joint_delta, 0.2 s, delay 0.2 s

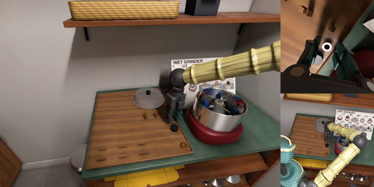R joints 125 28 48 108 -65 -61 30, 701 -85 47, 0 -1 -100, 53 -85 1, 42. Torso joints 558. Base. Head 8 34. Camera 138 12 565, 82 11 -56, 14 -99 0

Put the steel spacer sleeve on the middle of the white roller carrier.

R485502500501487510506500 B500500500 E500500
